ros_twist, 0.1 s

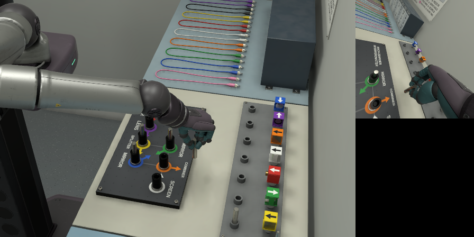R 539 -76 119, 4 3 -100, 70 71 5, 2, tips 15 37 124, 24 57 125, 6 50 125, -10 42 56, -22 41 51. Base. Camera 679 -925 915, -16 75 -64, 98 22 0

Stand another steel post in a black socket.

twist: {linear: {x: -0.201, y: -0.001, z: 0.007}, angular: {x: 0.00, y: 0.00, z: 0.00}}
gripper: {position: 0.000}
thumb: {thumb_x: 0.000, thumb_y: 0.000, thumb_z: 0.000}
index: {index_x: 0.000, index_y: 0.000, index_z: 0.000}
middle: {middle_x: 0.000, middle_y: 0.000, middle_z: 0.000}
ring: {ring_x: 0.000, ring_y: 0.000, ring_z: 0.000}
little: {little_x: 0.000, little_y: 0.000, little_z: 0.000}
cmd_vel: {linear: {x: 0.000, y: 0.000}, angular: {z: 0.00}}
